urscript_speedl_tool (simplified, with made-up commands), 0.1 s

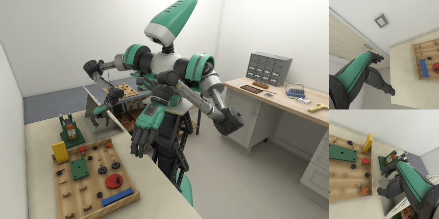R -355 605 909, 0 100 1, -100 0 0, 41, tips 15 19 124, 24 75 125, 6 75 125, -10 40 66, -22 39 59. L -56 397 496, 0 100 0, 54 0 84, 96, tips 15 12 123, 21 -106 124, 4 -106 125, -13 -107 122, -28 -104 102. Base. Camera 1631, 1 48 88, 100 -2 0

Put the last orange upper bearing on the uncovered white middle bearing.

right: speedl(in_tool([0.024, -0.071, 0.219, 0.00, 0.02, -0.44]), a=5)
right: rq_move(147)
right: set_thumb([0.000, 0.000, 0.000])
right: set_index([0.000, 0.000, 0.000])
right: set_middle([0.000, 0.000, 0.000])
right: set_ring([0.000, 0.000, 0.000])
right: set_little([0.000, 0.000, 0.000])
left: speedl(in_tool([0.000, 0.000, 0.000, 0.00, 0.00, 0.00]), a=5)
left: rq_move(0)
left: set_thumb([0.000, 0.000, 0.000])
left: set_index([0.000, 0.000, 0.000])
left: set_middle([0.000, 0.000, 0.000])
left: set_ring([0.000, 0.000, 0.000])
left: set_little([0.000, 0.000, 0.000])
set_base([0.000, 0.000, 0.00])
